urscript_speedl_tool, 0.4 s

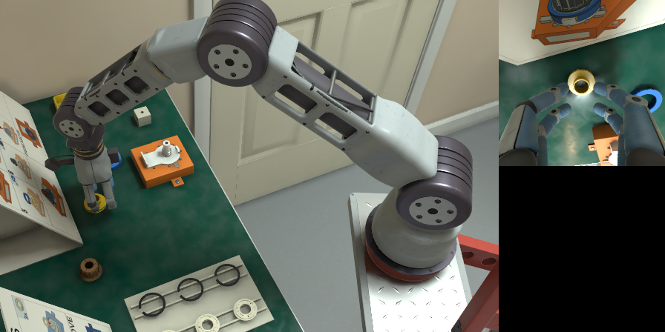R -248 1133 841, 5 100 1, -24 0 97, 36, tips 18 -26 147, 18 25 146, -18 26 146, -18 -26 146. Camera 1165, 5 77 64, 100 -6 0

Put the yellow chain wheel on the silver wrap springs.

speedl(in_tool([0.000, 0.000, 0.014, 0.00, 0.00, 0.00]), a=5)
rq_move(186)
set_thumb([0.000, 0.004, 0.000])
set_index([0.000, -0.004, 0.000])
set_middle([0.000, -0.004, 0.000])
set_ring([0.000, 0.004, 0.000])
